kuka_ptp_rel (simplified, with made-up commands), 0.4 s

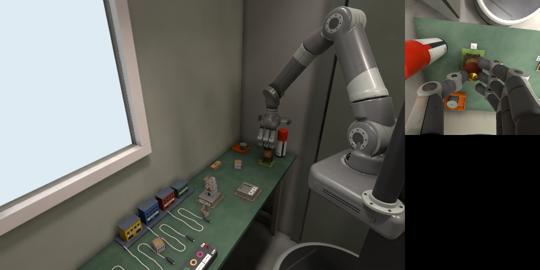R joints 18 28 16 116 -23 44 -122, 537 -35 794, 0 0 -100, -45 90 0, 18, tips 0 -21 175, 30 19 178, 0 20 178, -30 18 178. Torso joints 646. Camera -240 778 1361, 80 -42 -42, -48 -87 -5

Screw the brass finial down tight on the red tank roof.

PTP_REL {A1 -1.12, A2 -0.12, A3 -1.30, A4 -0.06, A5 1.15, A6 -0.10, A7 4.84}
GRIP(1.0)
SET_thumb({thumb_x 0.0, thumb_y 9.5, thumb_z -3.9})
SET_index({index_x 0.0, index_y -6.5, index_z -2.2})
SET_middle({middle_x 0.0, middle_y -7.3, middle_z -2.1})
SET_ring({ring_x 0.0, ring_y -6.0, ring_z -2.1})
